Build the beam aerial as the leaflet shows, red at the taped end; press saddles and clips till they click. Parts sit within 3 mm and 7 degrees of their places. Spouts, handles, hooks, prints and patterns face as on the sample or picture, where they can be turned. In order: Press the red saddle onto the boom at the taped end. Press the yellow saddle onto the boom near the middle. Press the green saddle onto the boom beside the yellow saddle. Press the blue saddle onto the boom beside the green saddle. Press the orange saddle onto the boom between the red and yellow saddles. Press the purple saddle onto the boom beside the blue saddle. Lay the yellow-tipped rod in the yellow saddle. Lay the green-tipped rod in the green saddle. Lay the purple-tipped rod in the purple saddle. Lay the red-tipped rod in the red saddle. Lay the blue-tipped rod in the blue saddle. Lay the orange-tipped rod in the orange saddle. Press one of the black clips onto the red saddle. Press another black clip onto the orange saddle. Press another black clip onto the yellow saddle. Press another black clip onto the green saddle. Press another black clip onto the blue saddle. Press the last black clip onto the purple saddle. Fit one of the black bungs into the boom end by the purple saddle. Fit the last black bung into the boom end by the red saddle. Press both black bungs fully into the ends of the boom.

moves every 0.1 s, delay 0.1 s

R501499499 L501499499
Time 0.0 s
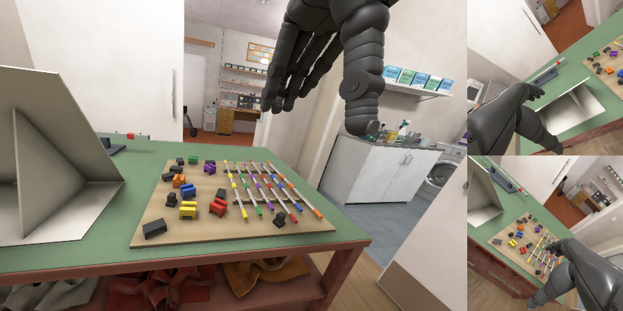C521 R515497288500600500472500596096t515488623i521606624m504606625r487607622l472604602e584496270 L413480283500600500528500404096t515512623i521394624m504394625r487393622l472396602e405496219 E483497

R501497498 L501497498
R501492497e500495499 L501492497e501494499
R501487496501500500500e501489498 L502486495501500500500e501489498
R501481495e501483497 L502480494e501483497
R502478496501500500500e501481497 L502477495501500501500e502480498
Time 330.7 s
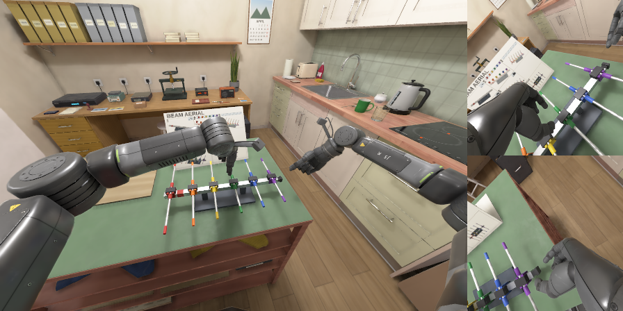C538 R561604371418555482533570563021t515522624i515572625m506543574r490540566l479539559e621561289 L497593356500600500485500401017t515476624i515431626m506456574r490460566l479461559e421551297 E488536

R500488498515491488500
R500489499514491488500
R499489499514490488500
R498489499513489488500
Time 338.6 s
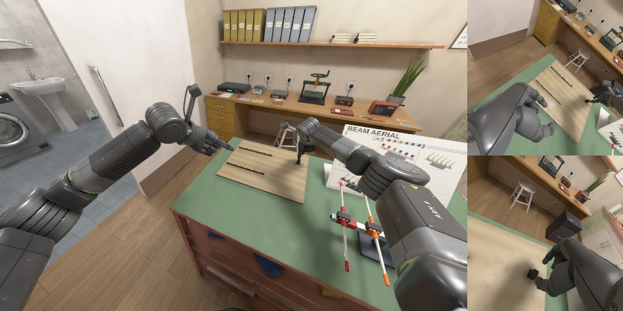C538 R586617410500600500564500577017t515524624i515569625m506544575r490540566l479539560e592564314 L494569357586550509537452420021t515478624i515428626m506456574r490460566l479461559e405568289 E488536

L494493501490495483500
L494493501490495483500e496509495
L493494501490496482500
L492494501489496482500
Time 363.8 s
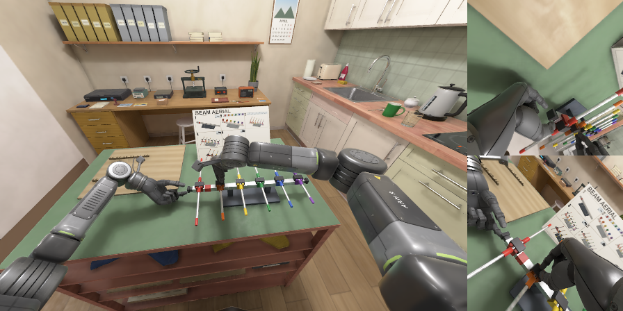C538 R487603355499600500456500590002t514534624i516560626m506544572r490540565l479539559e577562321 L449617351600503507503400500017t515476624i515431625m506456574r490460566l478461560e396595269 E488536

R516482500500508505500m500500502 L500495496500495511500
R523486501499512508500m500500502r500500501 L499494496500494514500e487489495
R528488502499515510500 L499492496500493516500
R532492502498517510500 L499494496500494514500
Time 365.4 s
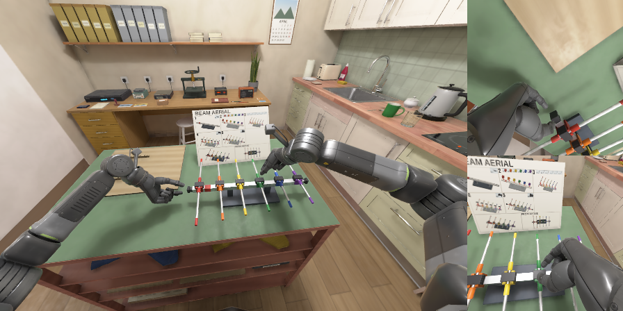C538 R533598360447585500536523591004t515533624i516560626m506544575r490540566l478539560e615563296 L447615350592533520533406503017t515476624i515431625m506456574r490460566l478461560e389589266 E488536

R532500502490514511500
R533500502490514511500
R532500502490514511500
R533500502489513510500
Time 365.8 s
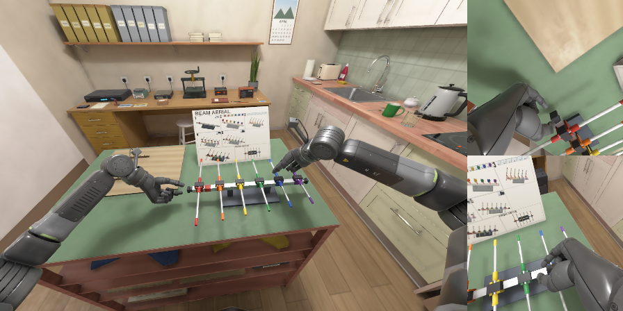C538 R544598361436577500546539580004t515533624i516561626m506544575r490540566l478539560e622562288 L447615350592533520533406503017t515476624i515431625m506456574r490460566l478461560e389589266 E488536

R532499502488512510500
R532500502488512510500
R532500502488512511500
R532500502487511511500
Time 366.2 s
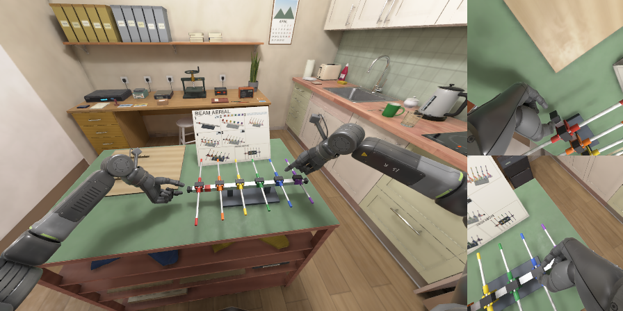C538 R556598362426567499551558563004t515533624i516561626m506544575r490540566l478539560e625560282 L447615350592533520533406503017t515476624i515431625m506456574r490460566l478461560e389589266 E488536

R532500502487511510500
R532500502486510510500
R531501502486510510500
R531502502486509511500
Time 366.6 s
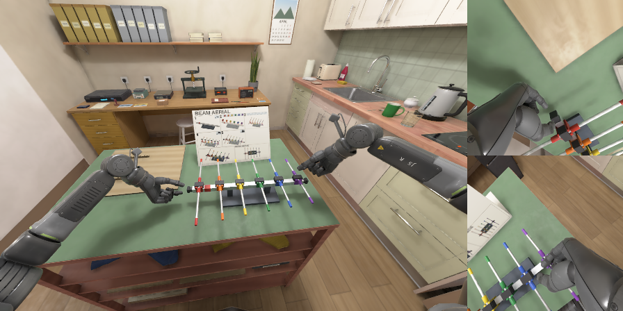C538 R569598364416555499549576543004t515533624i516561626m506544575r490540566l478539560e627559280 L447615350592533520533406503017t515476624i515431625m506456574r490460566l478461560e389589266 E488536

R531505501485509510500
R530509501485508510500
R527514501485508510500
R522518501485507510500
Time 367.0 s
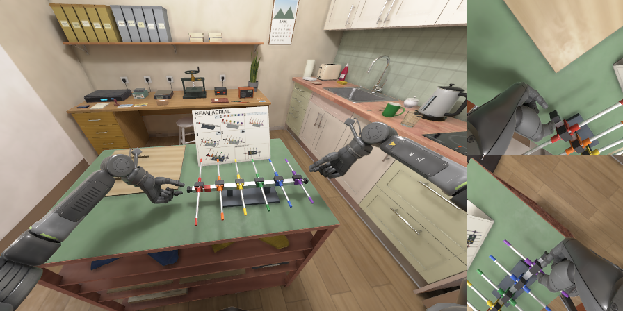C538 R581601365409542499541589521004t515533624i516561626m506544575r490540566l478539560e626560281 L447615350592533520533406503017t515476624i515431625m506456574r490460566l478461560e389589266 E488536

R516521501485506509500
R510524500489504507500
R505525499494502504500
R502522499
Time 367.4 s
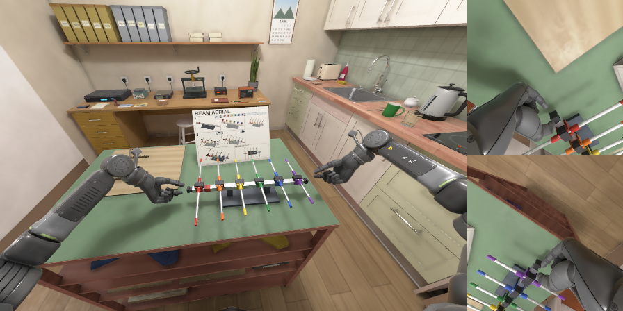C538 R586612365405532499532595503004t515533624i516561626m506544575r490540566l478539560e623565285 L447615350592533520533406504017t515476624i515431625m506456574r490460566l478461560e389589266 E488536

R500515499
R498509499
hold
R499501499
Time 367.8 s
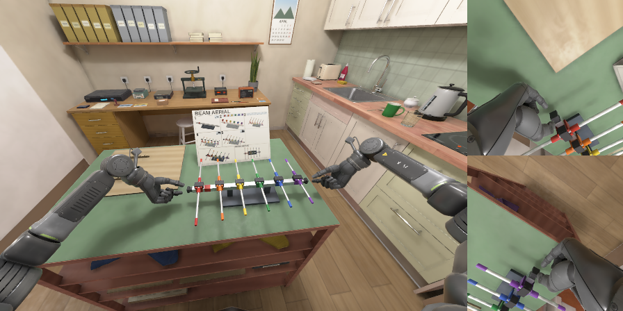C538 R586616365405532499532595504004t515533624i516561626m506544575r490540566l478539560e622566286 L447615350592533520533406503017t515476624i515431625m506456574r490460566l478461560e389589266 E488536

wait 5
R498498499 L498499498
hold
hold
R499498498
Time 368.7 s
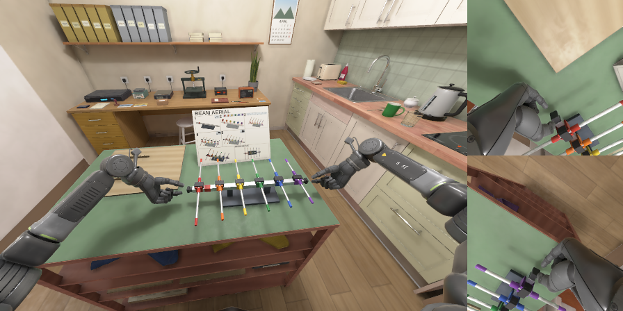C538 R585615366405533499532595504004t515533624i516561626m506544575r490540566l478539560e622566286 L447615350592533520533406503017t515476624i515431625m506456574r490460566l478461560e389589266 E488536

hold
hold
Lt503498500i499496500
Lt526486498i500481500m499499513r500500502l501500501
Lt546467487i503454492m498477542r499493531l500501511
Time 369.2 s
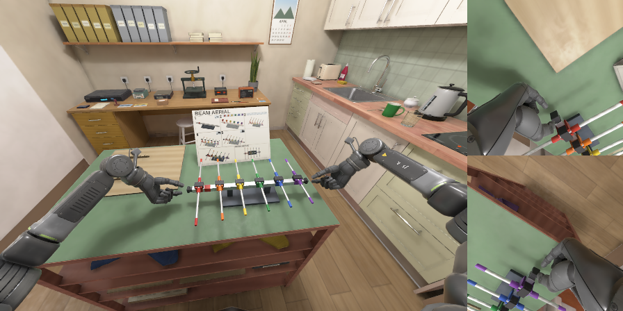C538 R585615365405532499532595504004t515533624i516561626m506544575r490540566l478539560e622566286 L447615350592533520533406503017t523472625i515424626m506457578r490460566l479461560e389589266 E488536

Lt546450470i508439478m497427546r494454554l493481539
Lt522442458i508452476m499398513r494409535l483441539
Lt495451462i508474481m500421487r494409500l478420511
L498501498i504485486m501465481r496444478l488438486
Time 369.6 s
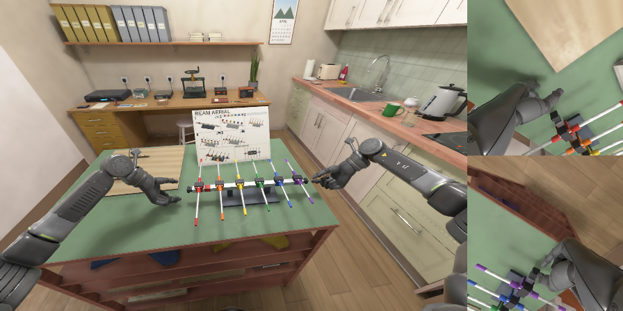C538 R585615365405532499532595504004t515533624i516561626m506544575r490540566l478539560e622566286 L447614350592533520533406503029t571416589i521370609m503374622r485392620l466423605e389589267 E488536

Lt491491494i501498498m501478484r500487491l498481491
Lt498506506i496517514m500497497r500503502l501498498
Lt495520512i492548526m500547504r501540515l503519511
Lt485533512i494577520m501581477r505582496l510554508
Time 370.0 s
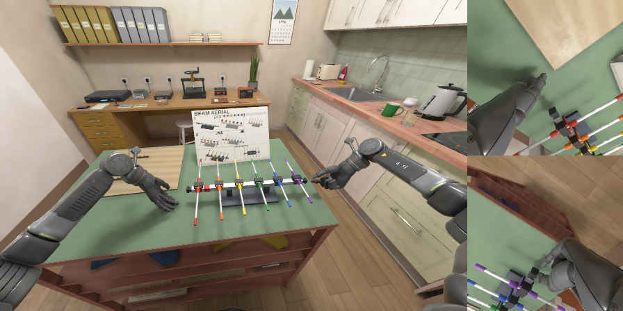C538 R585615365405533499532595504004t515533624i516561626m506544575r490540566l478539560e622566286 L447615350592533520533406504009t557406583i519382618m504382624r484377614l461388595e388589266 E488536

Lt472542502i497565508m502575456r506583460l516572480
Lt472537493i501541497m500536457r504548447l513553459
Lt480525493i501514497l510520463
Lt490510497
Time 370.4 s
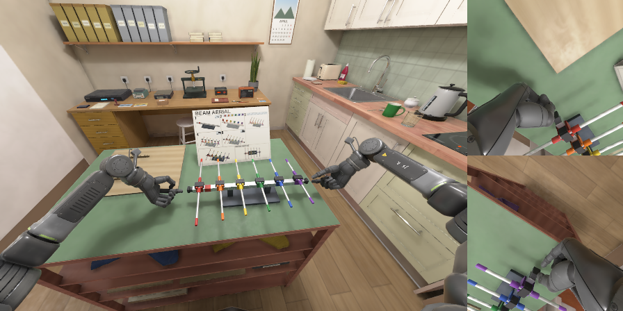C538 R585615365405532499532595504004t515533624i516561626m506544575r490540566l478539560e622566286 L447615350592533520533406503000t526452582i517448626m505456580r489460569l477461565e389589266 E488536

Lt497502498i500502499m501500494r501500497l501500495
Rt503501500i500502500 Lt498502499i500503499m501500495
Rt525512497i499518501m499501513r500500502 Lr500500499
Rt544529486i500551494m497523542r499507531l500500511
